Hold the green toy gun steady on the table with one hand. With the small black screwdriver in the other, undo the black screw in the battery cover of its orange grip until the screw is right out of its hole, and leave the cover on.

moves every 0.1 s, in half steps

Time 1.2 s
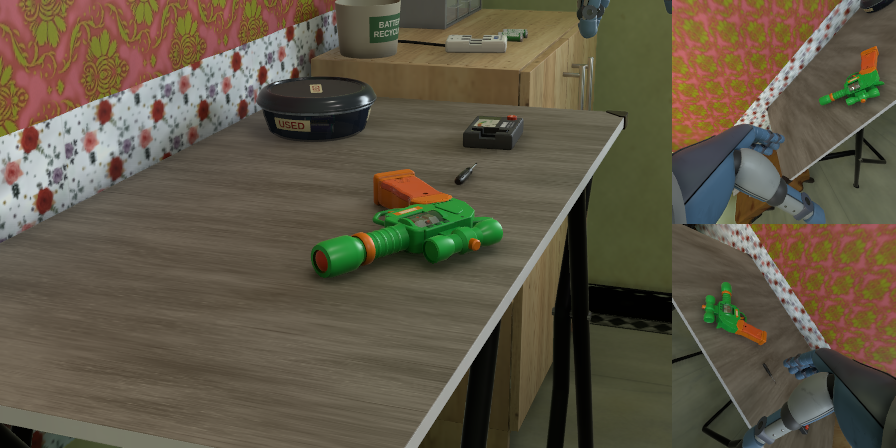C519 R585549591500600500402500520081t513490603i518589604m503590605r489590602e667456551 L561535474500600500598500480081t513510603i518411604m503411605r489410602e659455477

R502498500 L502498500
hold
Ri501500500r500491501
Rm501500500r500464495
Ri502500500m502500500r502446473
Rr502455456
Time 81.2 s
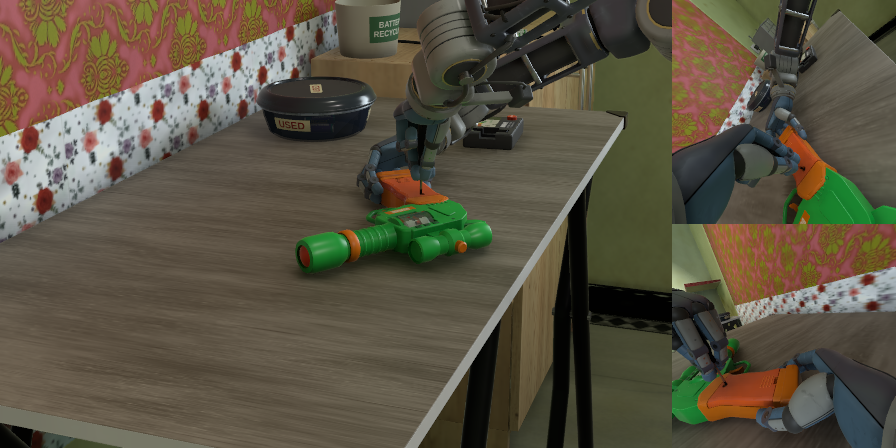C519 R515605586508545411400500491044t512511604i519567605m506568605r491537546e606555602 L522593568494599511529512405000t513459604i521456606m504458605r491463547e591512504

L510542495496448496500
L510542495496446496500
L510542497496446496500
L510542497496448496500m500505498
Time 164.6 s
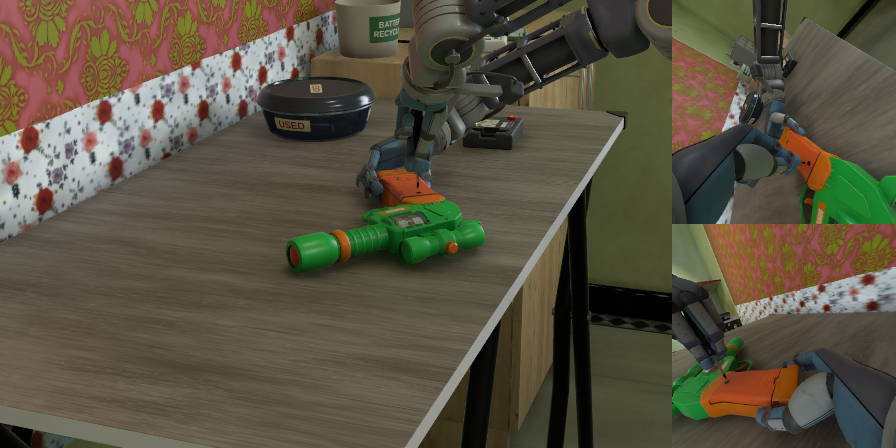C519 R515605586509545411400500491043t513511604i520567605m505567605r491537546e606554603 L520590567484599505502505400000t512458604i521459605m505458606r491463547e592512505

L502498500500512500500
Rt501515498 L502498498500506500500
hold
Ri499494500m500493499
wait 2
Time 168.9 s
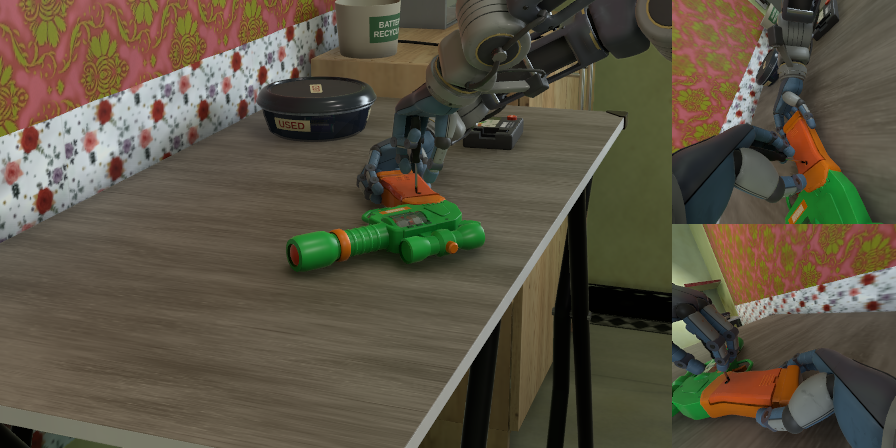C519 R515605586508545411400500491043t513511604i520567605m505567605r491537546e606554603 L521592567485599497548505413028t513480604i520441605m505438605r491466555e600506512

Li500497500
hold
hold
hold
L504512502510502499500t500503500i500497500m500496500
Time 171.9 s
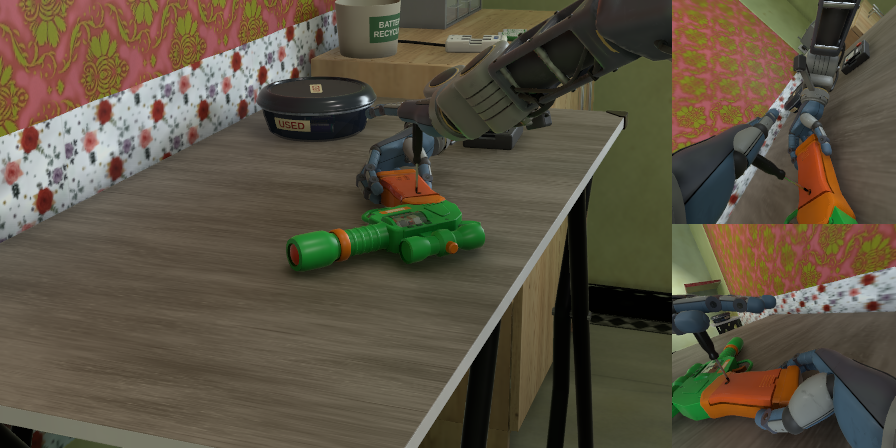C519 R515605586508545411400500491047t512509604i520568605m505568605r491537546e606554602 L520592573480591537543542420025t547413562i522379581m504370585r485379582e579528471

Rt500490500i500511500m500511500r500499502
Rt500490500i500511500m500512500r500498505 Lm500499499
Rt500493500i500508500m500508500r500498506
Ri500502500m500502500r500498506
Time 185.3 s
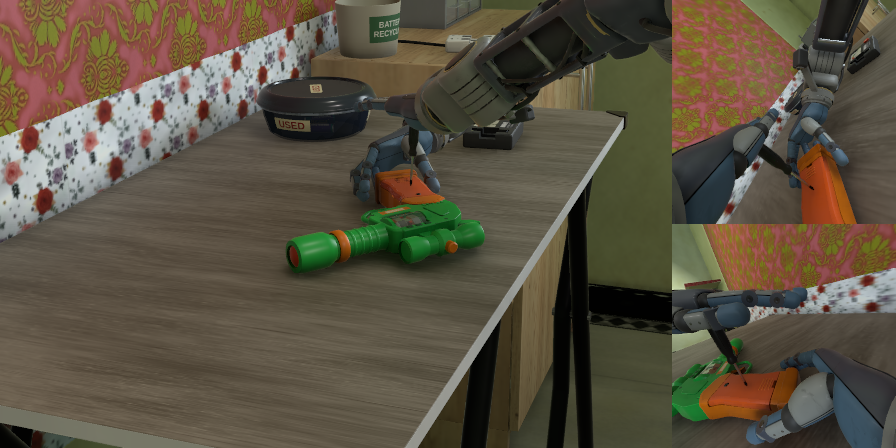C519 R515604587509546411400500490075t512495605i520583606m506583605r491533556e606555602 L517592581480590537543543421025t546413562i523380581m504370584r485378582e579526482

R502502494
R502500498
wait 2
Rt500512500i499490500m500489500
hold
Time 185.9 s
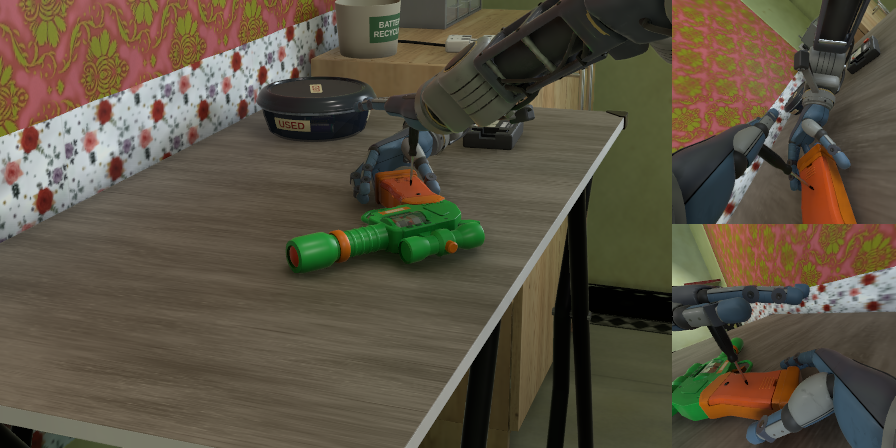C519 R515605586509546411400500491071t512497605i520581606m506581606r491533556e606555602 L517592581480590537543543421025t546413562i523380581m504370584r485378582e579526482

Ri500491500m500489500
Rt500509499i500492499m500489499
Rt500504500i500491500m500495500
Rt500499500i500496500m500495500
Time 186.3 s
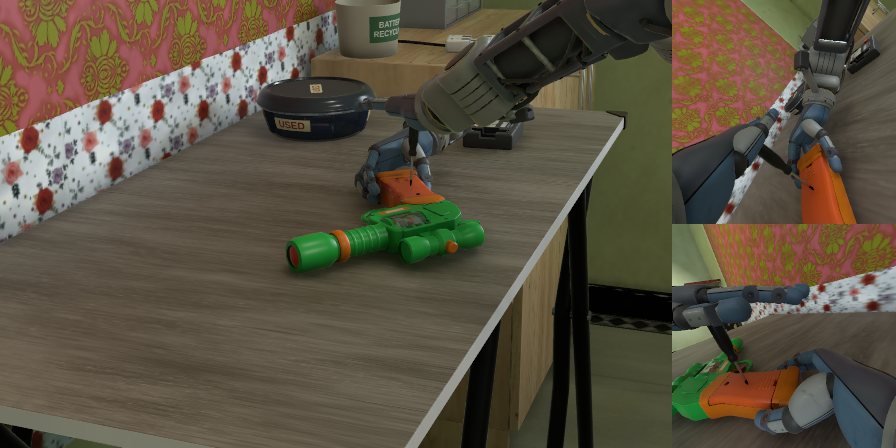C519 R515605586509545411400500491047t512509604i520568606m506568605r491533556e606555602 L517592581480590537543543421025t546413562i523380581m504370584r485378582e579526482

Rt501500500i500499500m499500500
Rt501511499i500497499m499495499r500500499
R504498498t501521497i499492498m499491497r500500498
Rt502528495i499488498m500487497r500500497
Rt502525495
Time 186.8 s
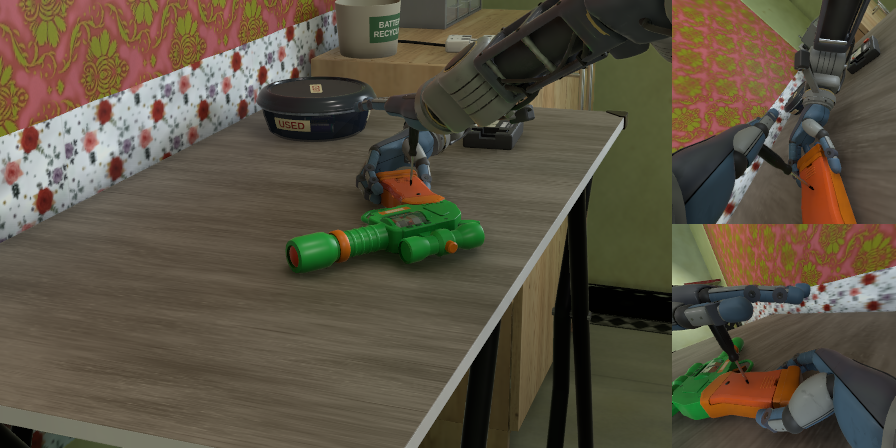C519 R515605586509546411400501490043t512511604i520566605m505567605r491533554e606555602 L517592581480590537543543421025t546413562i523380581m504370584r485378582e579526482

Rt502526494i499487498m500485496r500500498
R502498500500500502500r500500498
Rm500486496r500500498
Rt502524495i499488498r500500498
Rt502521496i499489498m500488497r500500498
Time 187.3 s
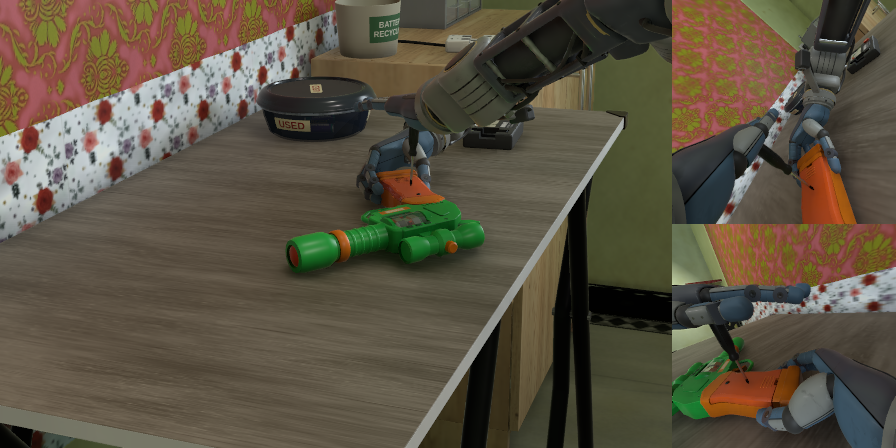C519 R515605586509546411400500490042t512511604i520566605m505566605r491533550e606555602 L517592581480590537543543421025t546413562i523380581m504370584r485378582e579526482

Rt501519497i499491499m500490498r500501498
Rt501517497i499492499m500491498r500501498
Rt501515498
Rr500501498
Rt501516498m500490498
Rt501517498r500501499 Lt503502501i500501501
Rr500501499 Lt516516510i499508509m500505506r500508507
Lt518540525i499515514m501515513r502541520
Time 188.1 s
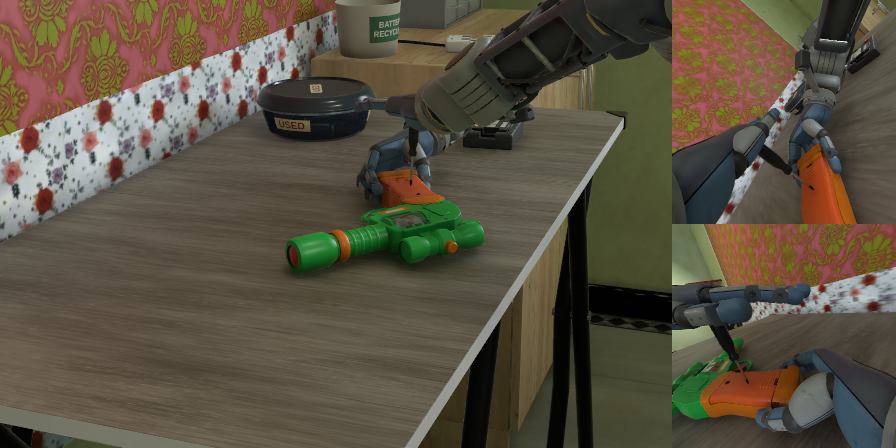C519 R515605586509546411400500490043t513511604i520566605m505566605r491535547e606555602 L517592581480590537543543421026t548413563i523380582m504370584r485378582e579526482

Lt501565538i498523518m501528519r505577504
Lt465578535i498523515m501535516r506578472
Lt451564520i498517509m501526508r505550456
Lt462539506i499510505m501515503
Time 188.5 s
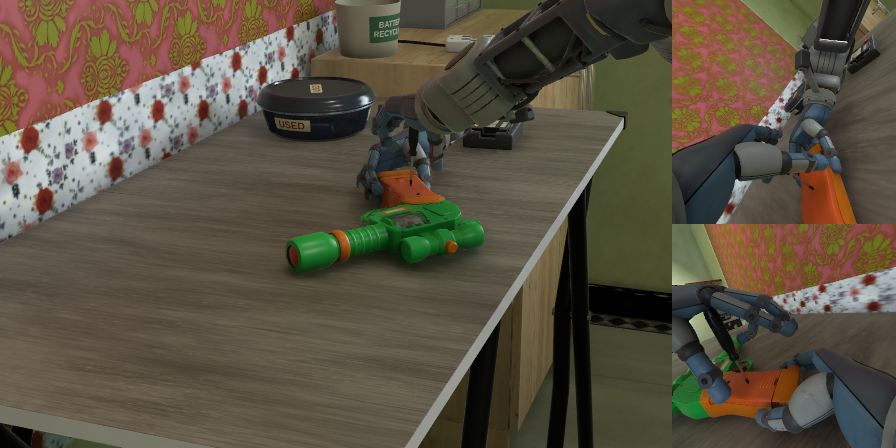C519 R515605586509546411400500490043t513511604i520566605m505566605r491536546e606555602 L517592581480590537543543421073t536491606i520406602m505405605r491465570e579526482

Lt482520497
Lt492508498r500500496
Rt501521496i499489499m500488497 L502516498498500498500t494501500i500504502m500504500
Rt501522496 L500514496493500492500
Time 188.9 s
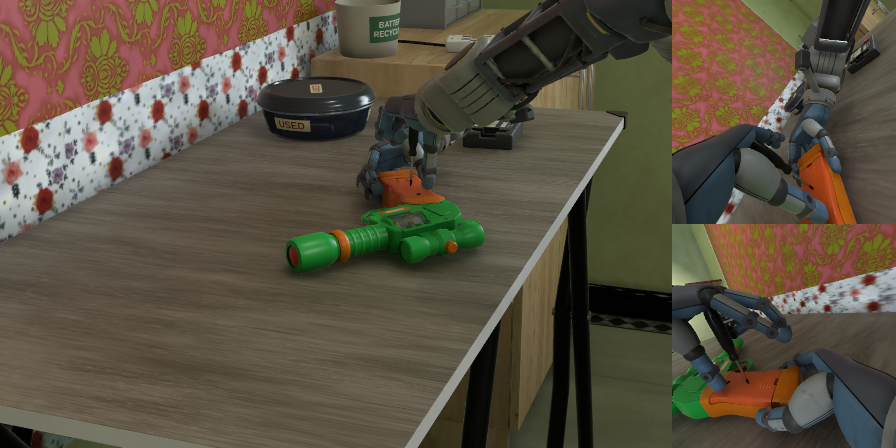C519 R515605586509546411400500490043t512511604i520566605m505566605r491536546e606555602 L517592581480591537544542420081t515510604i520411604m505411606r492466556e580525483

L496512494489500491500r500500499
L495510492487502489500t499496501i500504501
R502496500t500521496 L501510490485502485500t500488503i500507502m500506501r500500498
L507508491481500483500t500497500i500505500m500505500r499500500
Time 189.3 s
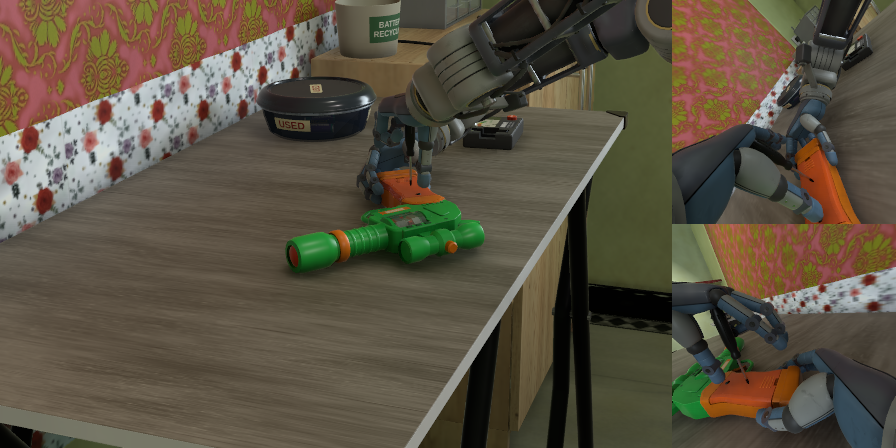C519 R515605586509546411400500490042t512511604i520566605m505566605r491536546e606555602 L516592579489595529546531417077t513505605i520416606m505414606r492466555e588516500

Rt500520496i499490498 L507508491481500483500t500497500r500500501
R502498500 L509508491481502483500i500495499m500503500r500500501
Rt501519497m500489497 L509508491481502483500t500497499m500504499
Ri500491499 L509508491481500485500t500493499m500511499
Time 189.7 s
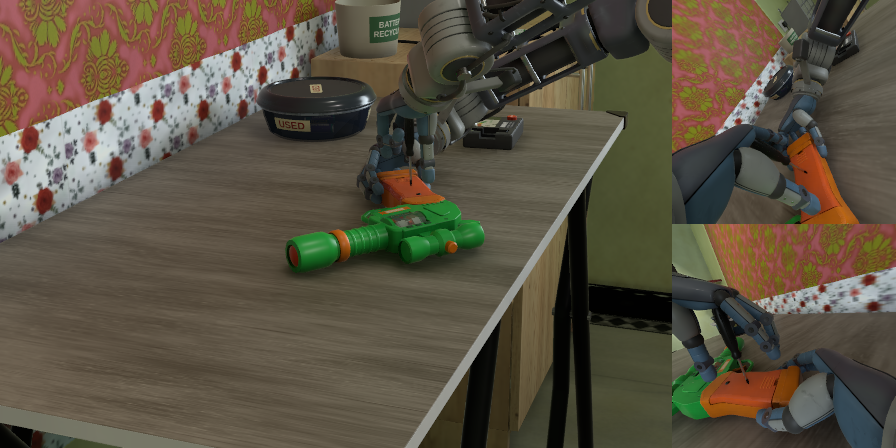C519 R515605586509546411400500490043t512511604i519566605m505566605r491536546e606555602 L518592577501599515548513413071t513501606i520415605m505420606r492466556e593515511

L506508494487500491500t500493499m500511500
Lt500491499i500499499m500512500
Lt500489500m500512501
L506508498500500498500t500489500m500512500
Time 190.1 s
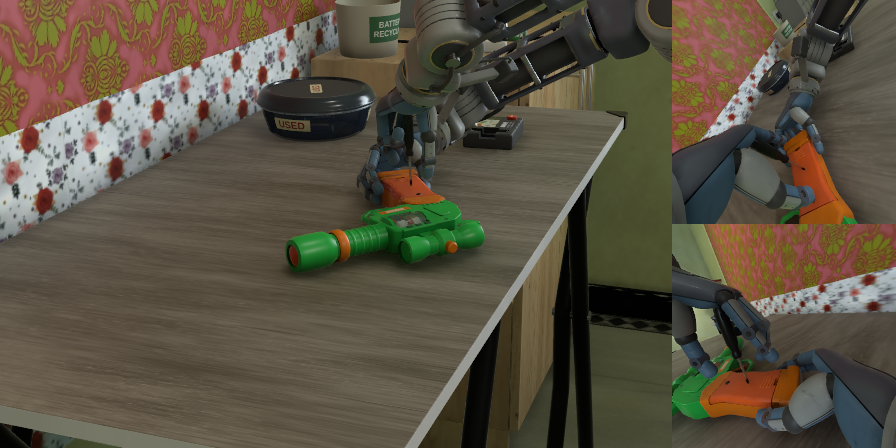C519 R515605586509546411400500490043t512511604i520566605m505566605r491536546e606555603 L518592577504599510548507413054t513491604i520415606m505434605r492466556e593516514

Lt500489500m500512500
Lt500491500m500506500
Lt500491500m500505500
Lt500498499i501500500m500502499r500500499
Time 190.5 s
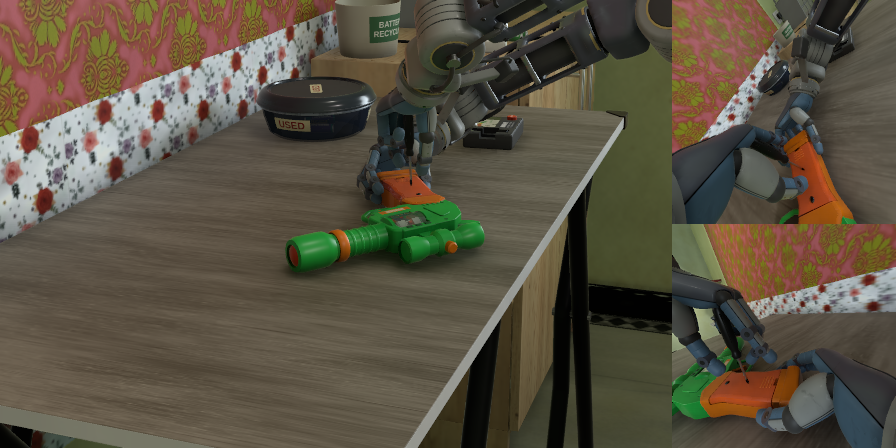C519 R515605586509546411400500490043t512511604i520566605m505566605r491536546e606555603 L519592577504599511548507413037t513480605i520416606m505444606r492466556e593516514

Lt501486495i500507501m500508496r500500498
Rt500518497i499491499m501490497 Lt503474489i499516503m499514493r500500497
Lt504469485i499518502m499515492
Lt503479489i499513501m499510495r500500498
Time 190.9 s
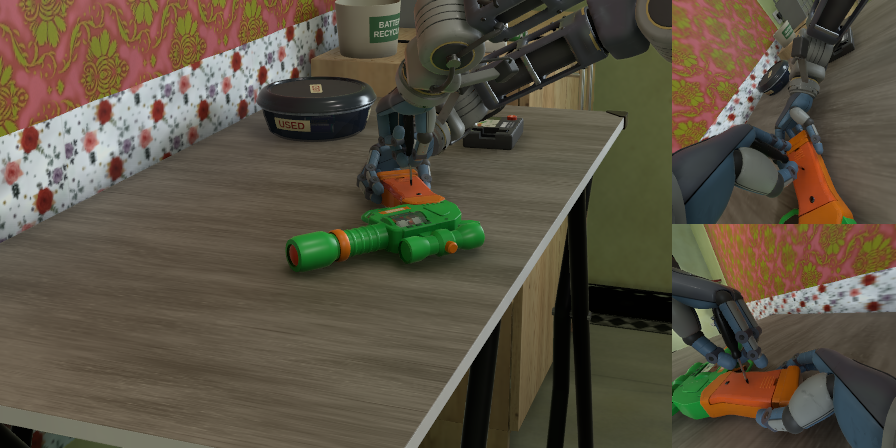C519 R515605586509546411400500490043t512511604i520566605m506566605r491536546e606555603 L519592576504599511548507413004t515461598i519431609m504457600r492466553e593516514

Lt502483491i499511497m500509497r500500498
L504508500t501484492i500508496m500508499r500500498
Lt500486496i500512493m499513499r500500498
Lt499496502i500506497m500508502r500500498
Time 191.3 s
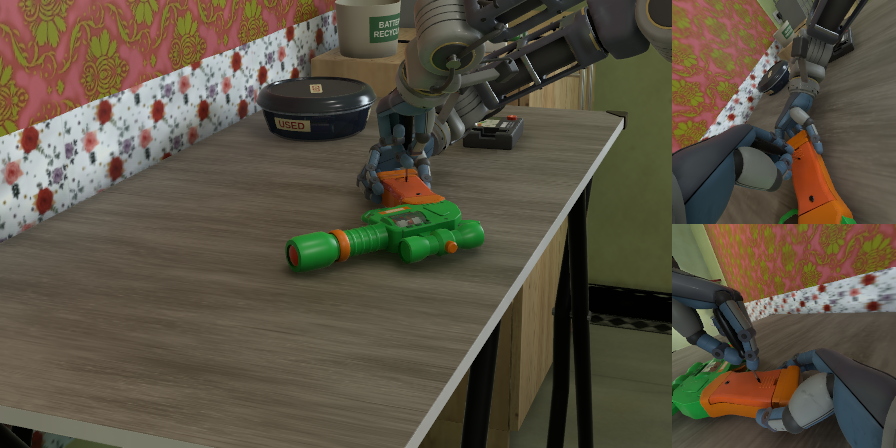C519 R515605586509546411400500490043t512511604i520566605m506566605r491536546e606555603 L519592576504599511548507413000t515452596i519438606m504466598r492466551e593516514

Lt499504504i500501498m500502503r500500498
Lt498507505i500498500m500498503r500499498
Lt499504503i500499500r500499498
Lm500499501
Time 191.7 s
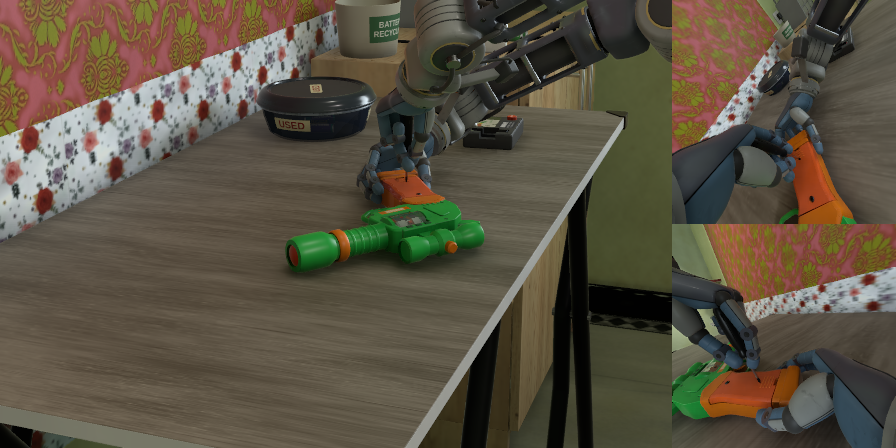C519 R515605586509546411400500490043t512511604i520566605m506566605r491536546e606555603 L518592576504599511548508413000t515456601i520437605m504467603r492465548e593516514

Li500501500r500499499
Lt499500500r500499499
Li500502500
Lr500499499
hold
Rt501519497 Lt498505502i500499500m501498501
Lt498506502i500498500r500500501
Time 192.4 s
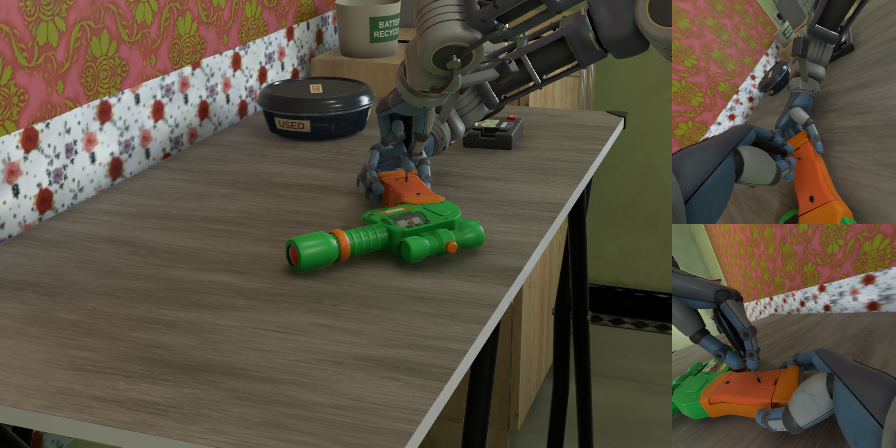C519 R515605586509546411400500490043t512511604i520566605m506566605r491536546e606555603 L518592576504599511548508413000t515456601i520437605m504466603r492464547e593516514

Lr500501503
hold
hold
Lr500501502
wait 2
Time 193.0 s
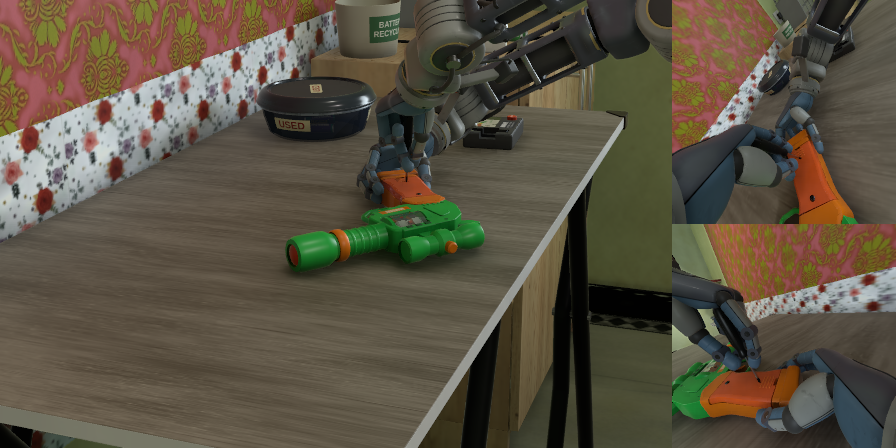C519 R515605586509546411400500490043t513511604i520566605m506566605r491536546e606555603 L518592576504599511548508413000t515458602i520436605m505466603r492465551e593516514

L506506500
hold
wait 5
L506504500
hold
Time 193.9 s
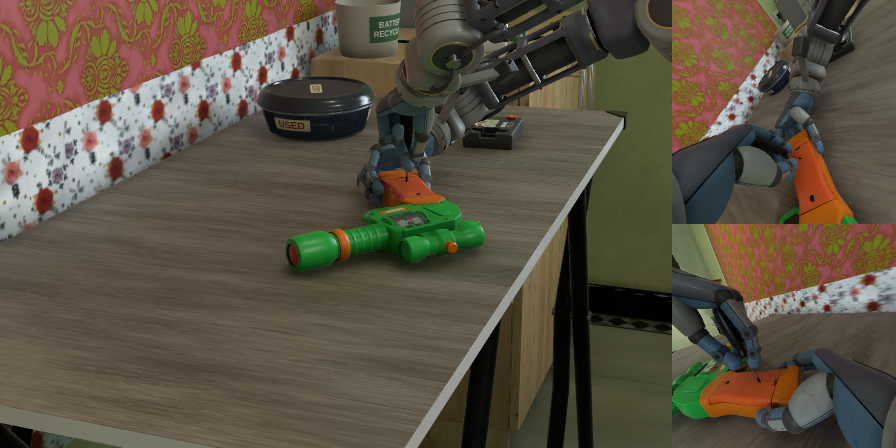C519 R515605586509546411400500490043t513511604i520566605m506566605r491536546e606555603 L518592576504599511548507413000t515458602i520436605m505466603r492466551e593516514

hold
hold
L504504502492500499500
L504504504488500499500
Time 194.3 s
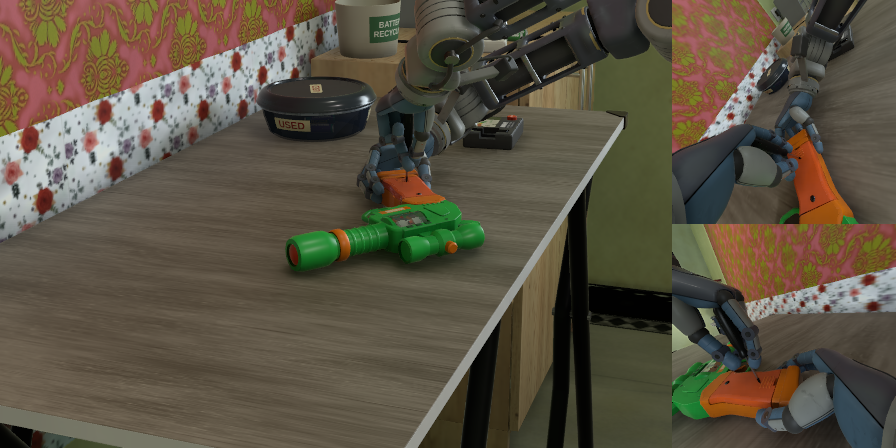C519 R515605586509546411400500490043t513511604i520566605m506566605r491536546e606555603 L518592577504600508548505413000t515458602i520436605m505466603r492466551e594516515

L502504506486502497500
L502504504484502497500
L504506504484500499500
L504506504486500499500m500498502
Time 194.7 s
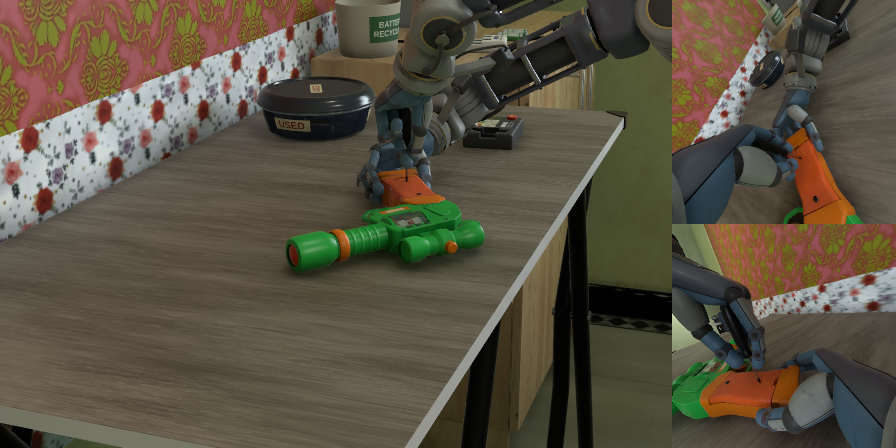C519 R515605586509546411400500490043t513511604i520566605m506566605r491536546e606555603 L518592578505600498548496412000t515458602i520436605m505466603r492466551e595518520

Lt497510503i500499500m502490503r500500501
L504508498496500498500t497523503i500496500m502476504r500500503
Lt497531502i500495500m501468502r500501504
Lt498527501i500495500m501472501r500501504
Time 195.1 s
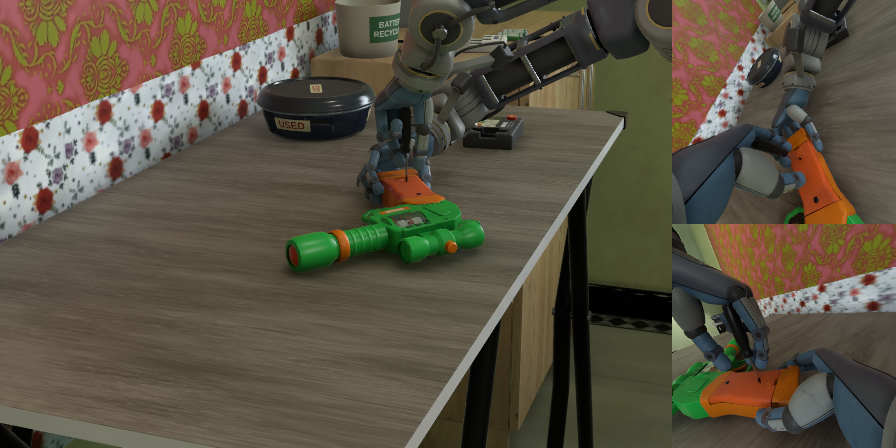C519 R515605586509546411400500490043t513511604i520566605m506566605r491536546e606555603 L518592578505600496548494412031t513481605i520432605m506442606r492466554e596519522

Lm499480499
Li500498500m499491499r500500501
Lm499497500
hold
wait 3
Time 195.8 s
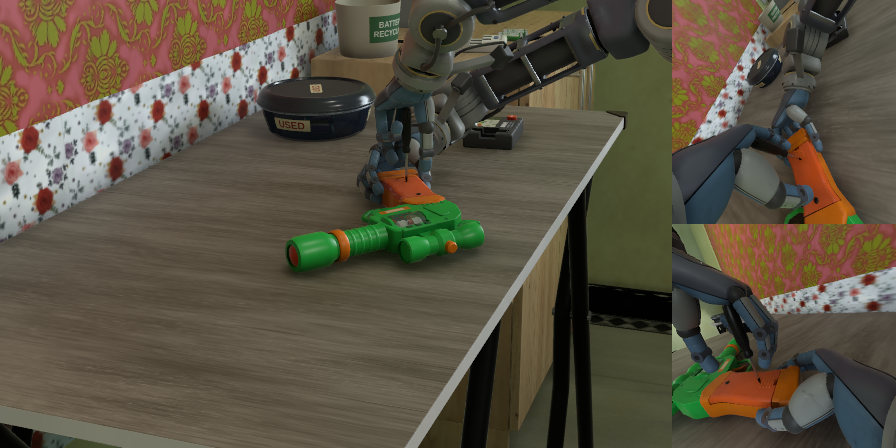C519 R515605586509546411400500490043t513511604i520566605m506566605r491536546e606555603 L518592578505600496548494412049t513491605i520429605m505430605r492466556e596519522

hold
hold
L502510502510500505500t500511500i499487500m500488500
L498514506521500513500t500519499i499477497m500480500
L496514506525500516500i499477496
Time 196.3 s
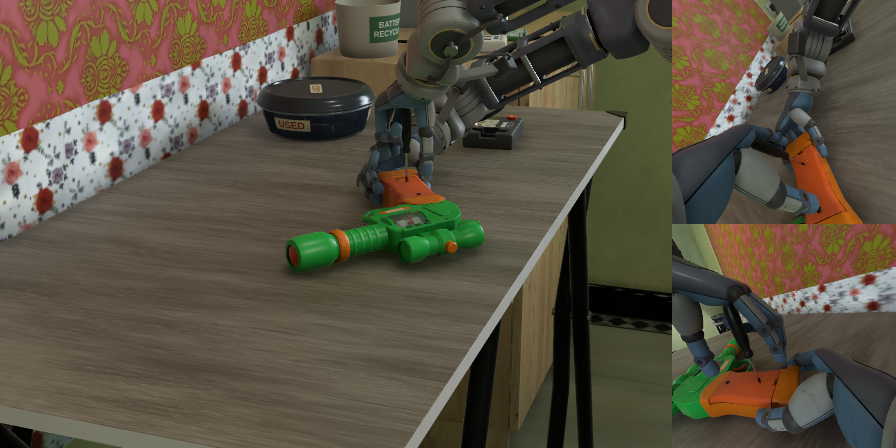C519 R515605586509546411400500490043t513511604i520566605m506566605r491536546e606555602 L517592580498600507548507412077t513504605i519413605m505417606r492466556e595517518

L497512508527500516500i499485494
L497512508529500516500i500493496
L497512508529500516500i500498499e459518425
L497510508525500516500i501504503e454532421
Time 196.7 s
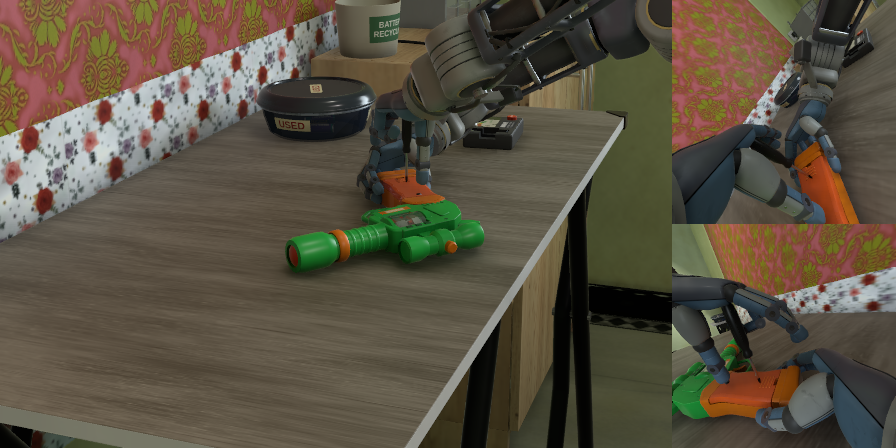C519 R515605586509546411400500490043t513511604i520566605m506566605r491536546e606555603 L515592583486595528545532417081t513510603i519403600m505410606r492466556e589517504

L497510510523500516500i501507504e450550413
L498508504517498511500e459548433
L500508498i500504502e480528467
Le491516491
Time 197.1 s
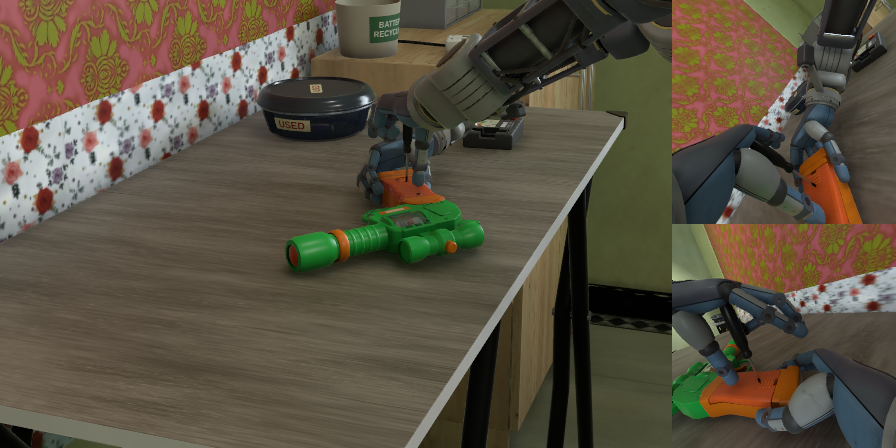C519 R515605586509546411400500490043t513511604i520566605m506566605r491536546e606555603 L515592584480591537544542421081t513510603i520410604m505410606r492466556e582523492

hold
hold
Lt508496502i500497499m500499500
Lt533475500i501487494m500491498r500501508
Lt550449488i502480488m499481496r498488533
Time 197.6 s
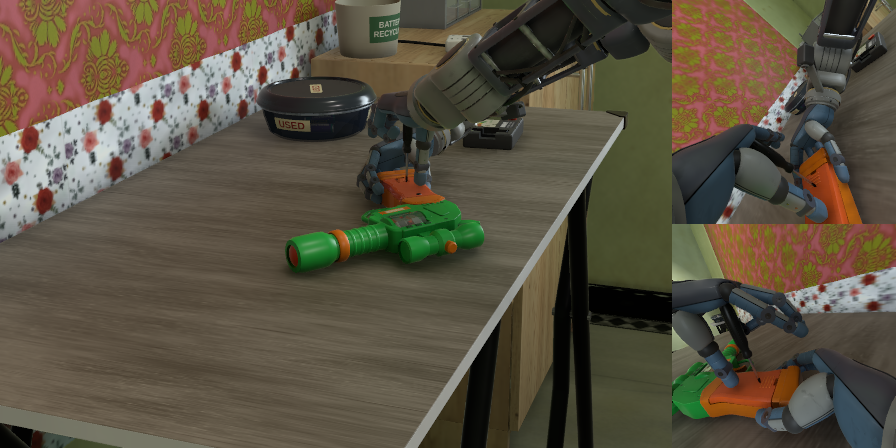C519 R515605586509546411400500490043t513511604i520566605m506566605r491536546e606555602 L515592584480591537544542421081t522506605i520407603m505408605r492467557e582523491

Lt542428471i502474481m499471489r495450544
Lt508424460i502477480m498470482r494414520
Lt488446469i501487487m499480485
Lm499490490
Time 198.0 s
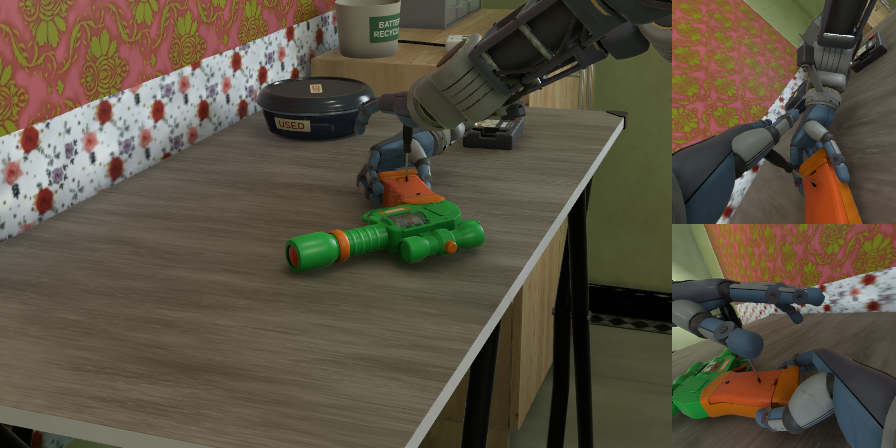C519 R515605586509546411400500490043t513511604i520566605m506566605r491536546e606555602 L515592584480591537544542421034t560424570i522381583m504375590r486393595e582523491

Lt492490493i500499498m500496496
Rt502518497m499491498 Lt493495498r500494494
Rt501508499i499496499m500496499
Rt500499500i500501500m500501500
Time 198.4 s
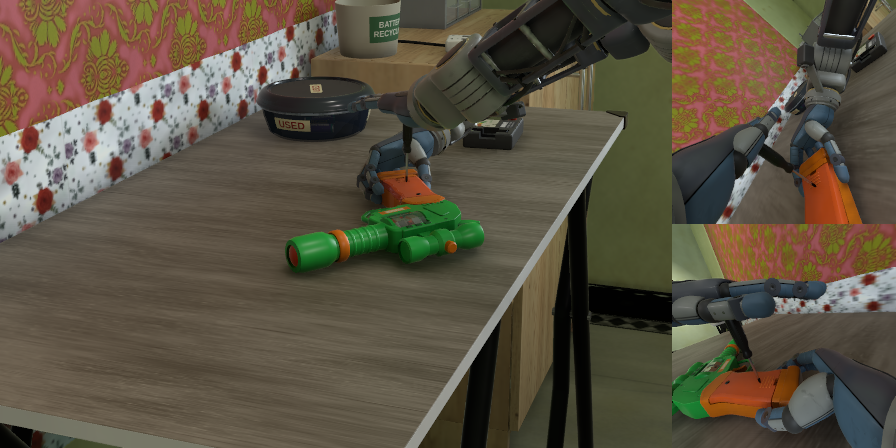C519 R515605586509546411400500490043t513510604i520566605m505566605r491536546e606555602 L515592584480591537544542421026t549414563i522380581m504371586r486379583e582523492

Rt500497500i500503500m501503500
Rt500496500i500505500m501504500 Lr500499499
Rt500489500i500513500m500512500r500499503 Lt499499500
Ri500511500r500498505
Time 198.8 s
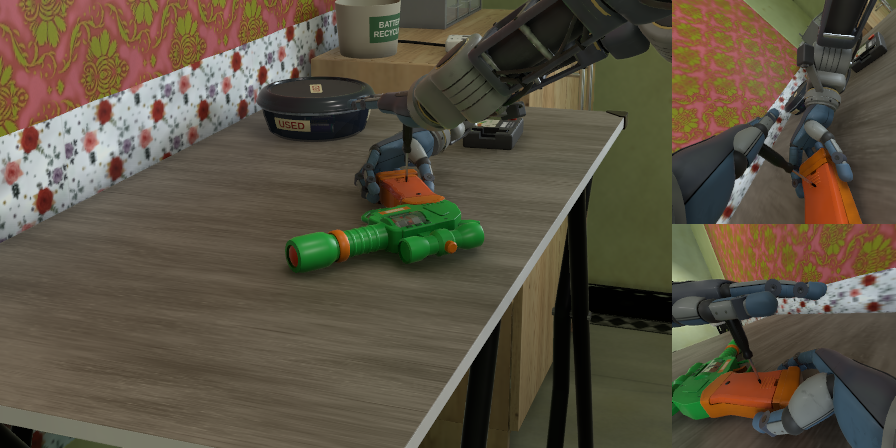C519 R515605586509546411400500490059t513503605i520575606m506574605r491535548e606555603 L515592584480591537544542421025t547413563i522380581m504371586r485378581e582523492

Rt500494500i500507500m499508500r500498506 Lr500501500
Rt500499500m500502500r500499505
Rr500500504
R500498500r500500503
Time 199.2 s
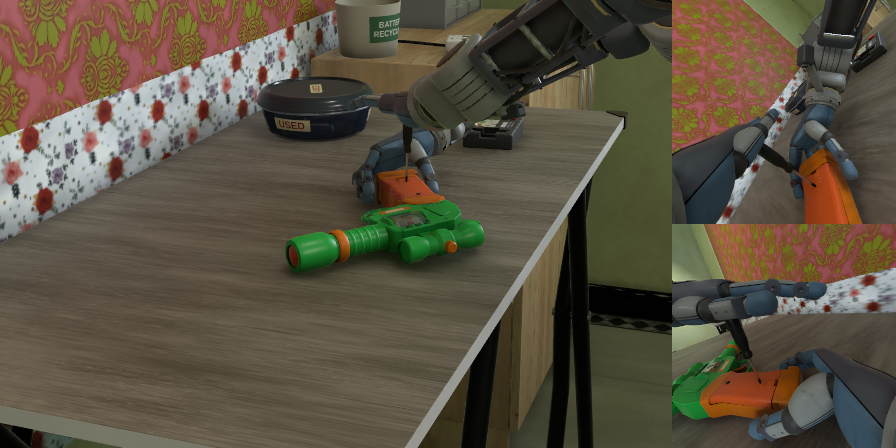C519 R515605586508546411400500490067t512499604i520579605m506579605r491534554e606555603 L515592584480591537544542421025t546413563i522380581m504371586r486379582e582523492

hold
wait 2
R500498498
R500494502
R500488506
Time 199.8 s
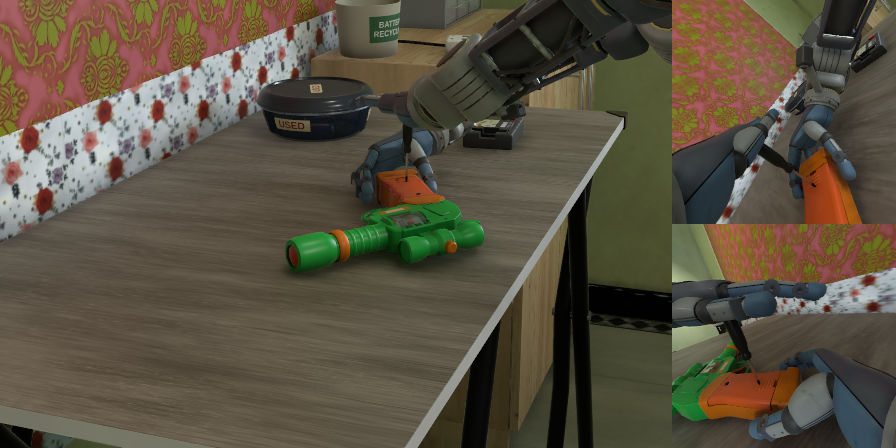C519 R515604586508546411400500490067t512500604i520579605m506579605r491534555e606555602 L515592584480591537544542421025t546413563i522380581m504371586r485379582e582523492

R501482510
R501476514
R501472520498500500500 Lt500500499
R502470524494502500500
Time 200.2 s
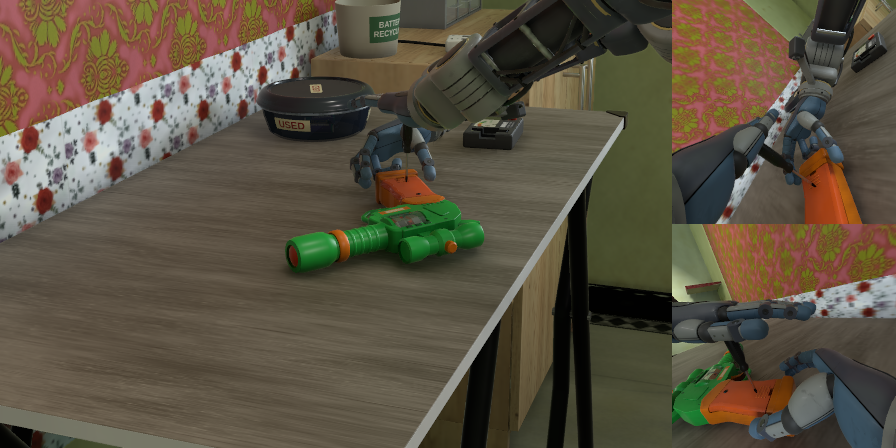C519 R515600590508545411400500490067t512500604i520579605m506579605r491534555e606555602 L515592584480591537544542421025t546412562i522380581m504371586r485379582e582523492

R502470526490506499500
R504468528484508499500t500502500i500498500m500498500 Lt501500500
R506468528482510501500t500512500i500488500m500488500
R508472526482512501500 Lt500500501
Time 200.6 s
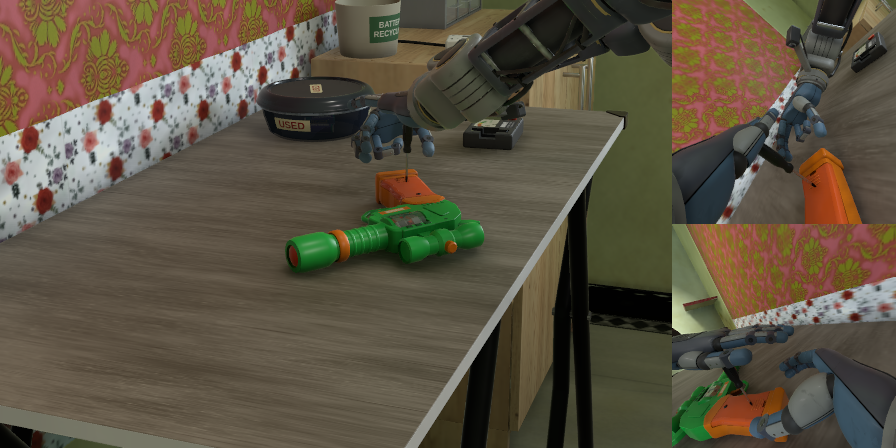C519 R515593596503535407400499496061t513502605i520576605m506576605r491534555e608556605 L515592584480591537544542421025t547413562i522380581m504371586r485379582e582523492

R509474517480512501500t500511500i500489500m500488500
R511478513480510499500t500509500i500495500m500495500
R513480507480510499500t500503500i500495500m500495500 Lt500501500
R512484499482510499500t500503500
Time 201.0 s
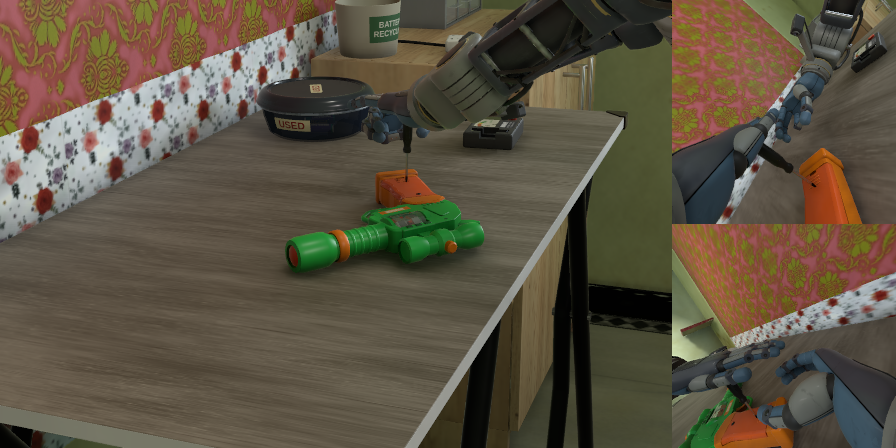C519 R517588599495521402400499505038t513514605i520565605m506565605r491534555e613553609 L515592584480591537544542421025t547413563i522380581m504371586r485379582e582523492

R511488491484510501500i500498500 Lt499500500
R511490483484508501500t501509498i500495499m500495498r500500499
R508492477490506501500t500502500i500498500m500499500r500500501 Lt499499500
R506494477i500501500m500501500 Lt500499500
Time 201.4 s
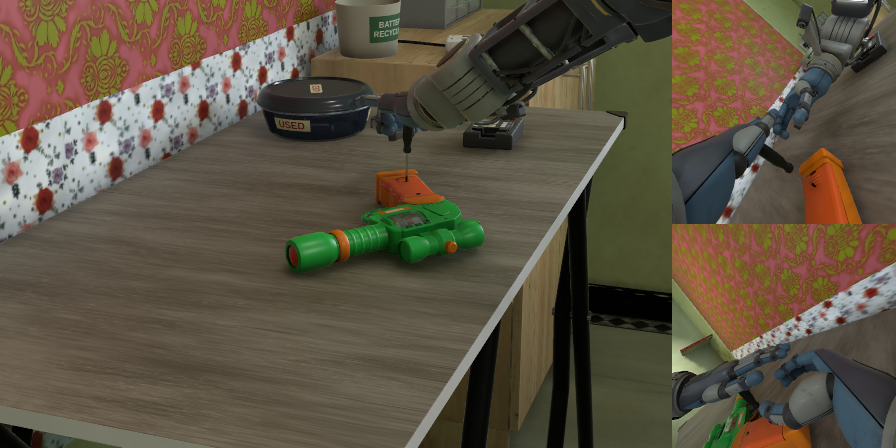C519 R518586596489510401401500511028t513519604i520560605m506560604r491534555e618549613 L515592584480591537544542421025t546413563i522380581m504371586r485379582e582523492

R504494474i500502501m500502501r500500501
R500494468i500501500
R498494466t500499500
R498496468 Lt497499500
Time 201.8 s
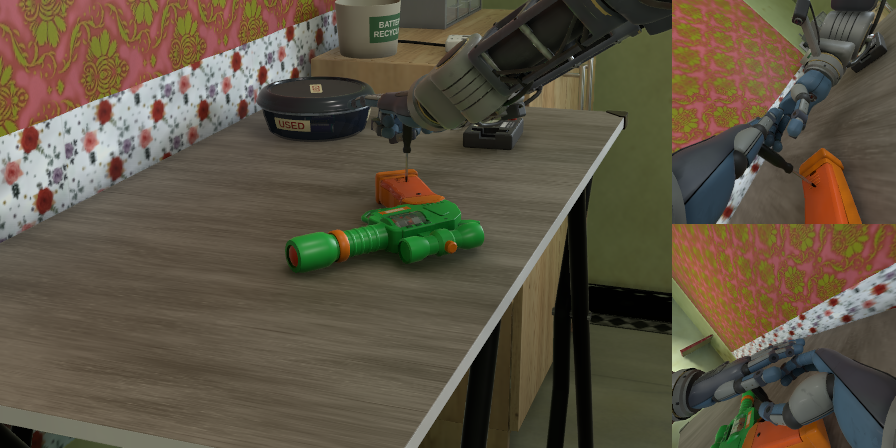C519 R518585589489510401401500511033t513517605i520562605m506562605r491534556e618546613 L515592584480591537544542421025t548413562i522380581m504371586r485379582e582523492

R498498472 Lt496499500
R498498476
R501498482 Lt500501500
R501498488 Lt501500500
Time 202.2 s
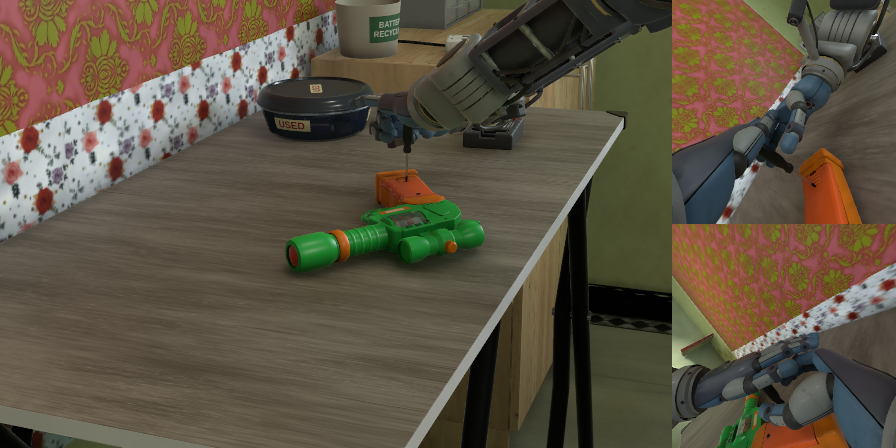C519 R518585584489510401401500511033t513516605i520562605m506562605r491534556e618544612 L515592584480591537544542421024t545412562i522380581m504371586r485379582e582523492

R502498494
hold
hold
Rt500503500i500498500m500497500 Lt500501500
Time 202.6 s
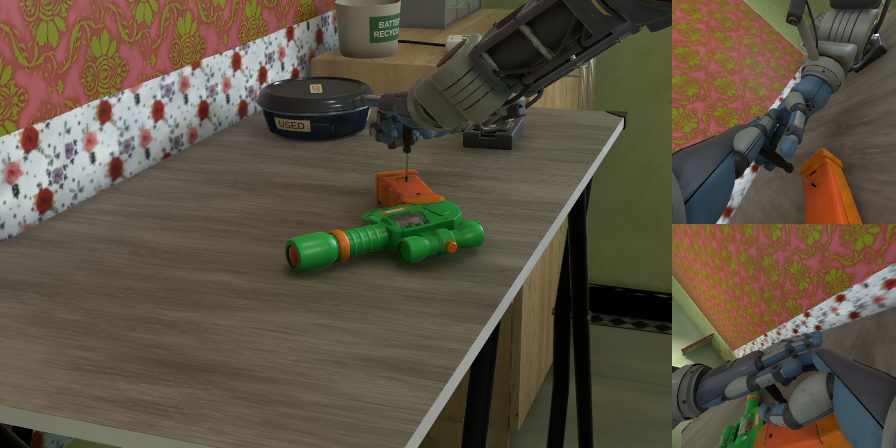C519 R518585583489510401401500511033t513516605i520562605m506562605r491534556e618544612 L515592584480591537544542421025t547413562i522380581m504371586r485379582e582523492

R500498498t500505500i500495500m500495500
Rt500505500m500495500 Lt500501500
R502498498t500505500i500495500m500495500 Lt501500500
Rt500501500i500499500m500499500 Lt499499500
